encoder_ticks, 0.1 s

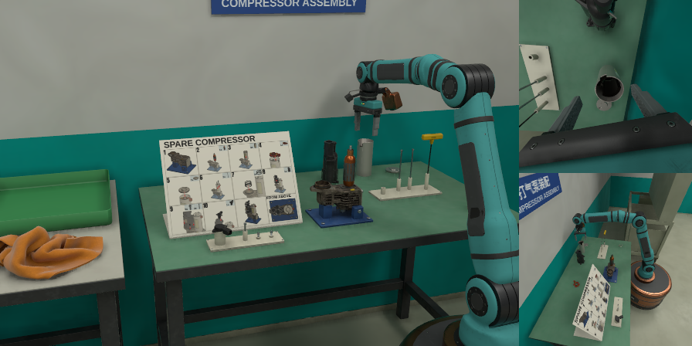R joints 8 18 80 0 81 75, 838 -107 925, 0 0 -100, 99 12 0, 88. Camera -814 1163 1444, 85 -42 -32, -44 -90 0
2137,2258,2958,2049,2974,2906,88

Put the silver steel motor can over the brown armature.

2140,2267,2970,2045,2952,2922,88
